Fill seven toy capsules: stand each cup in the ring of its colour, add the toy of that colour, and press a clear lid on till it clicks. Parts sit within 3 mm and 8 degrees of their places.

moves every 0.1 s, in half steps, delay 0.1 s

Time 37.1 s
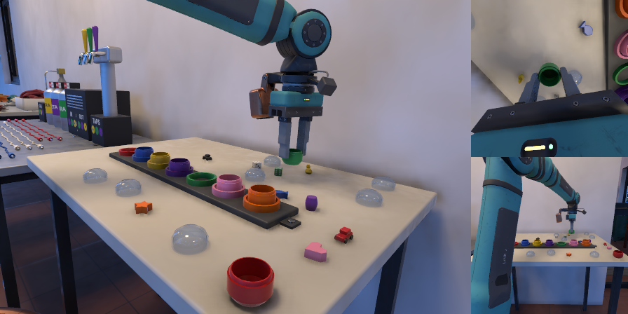C513 R526531396500600500420500440042

R366496459
R366496459
R369498458
R378502459
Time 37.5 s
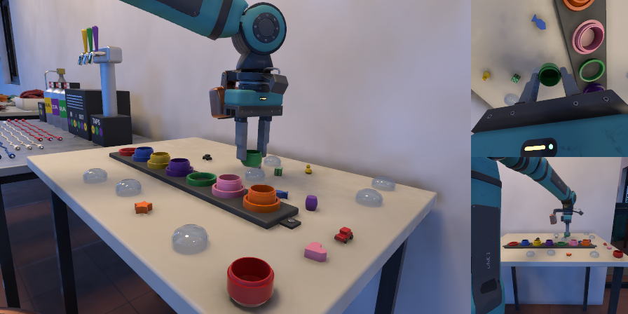C513 R505531389500600500420500440042

R391508466
R420524476
R450536486
R477536492
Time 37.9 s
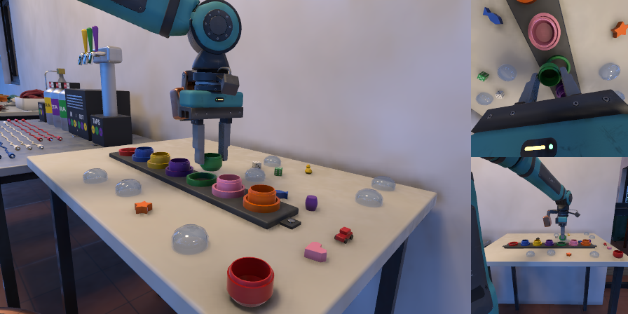C513 R488533384500600500420500440042

R491528496
R497514498
hold
hold
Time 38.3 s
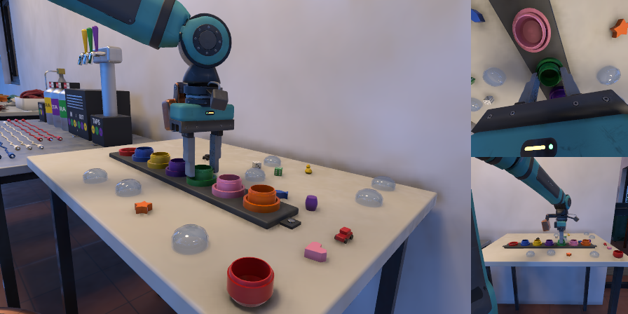C513 R486538383500600500420500440042

hold
hold
R497500501501500498520
hold
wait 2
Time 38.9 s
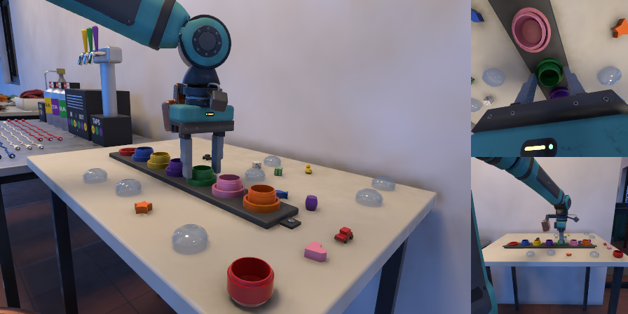C513 R486538383500600501420500440062

R498488499
R498474499
R502460479
R511456447
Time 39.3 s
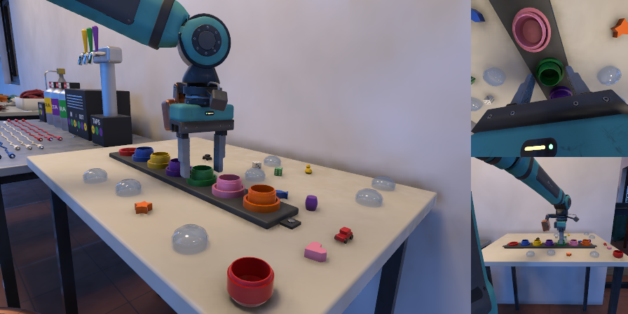C513 R486537383500600501420501440062

R521462411
R529476385
R532490370
R532496365
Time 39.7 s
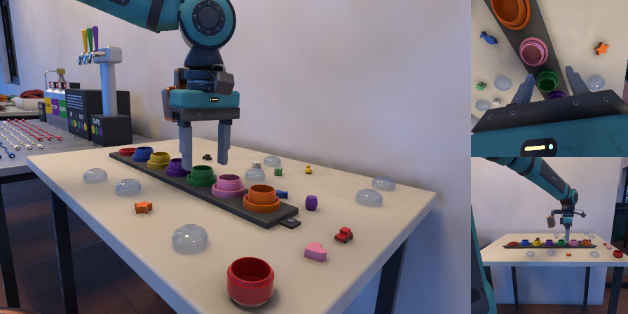C513 R490531369500600501420501440062

R533498364
R533498364
R532498362
R532498362
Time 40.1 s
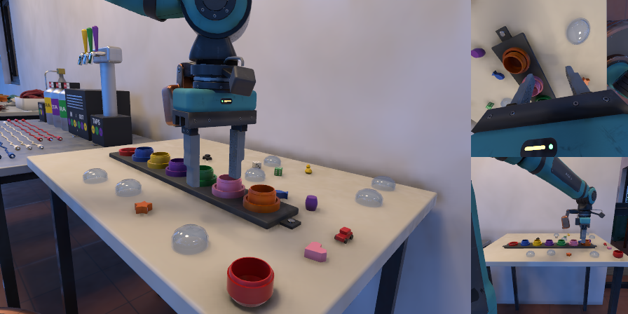C513 R496531347500600501420501440062

R533498364
R534500362
R532502370
R527508384
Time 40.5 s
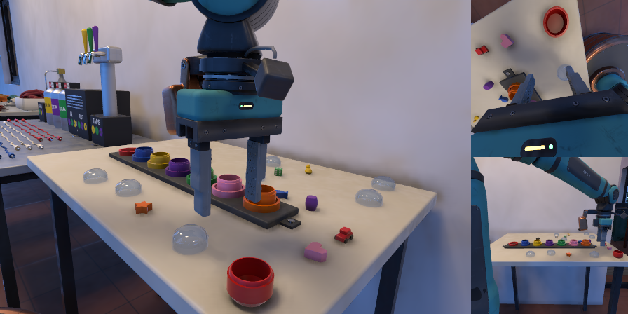C513 R501531327500600501420501440062

R520514412
R512522446
R505520474
hold
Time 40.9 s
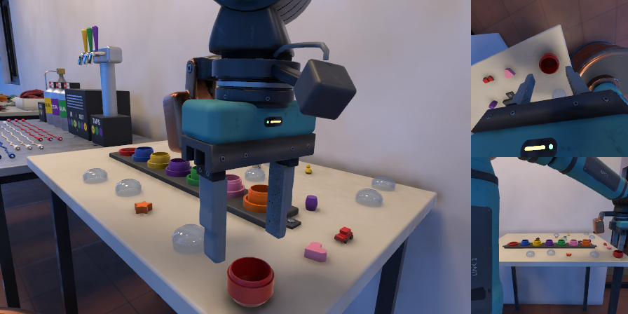C513 R505534310500600501420501440062

hold
hold
hold
hold
R500512500
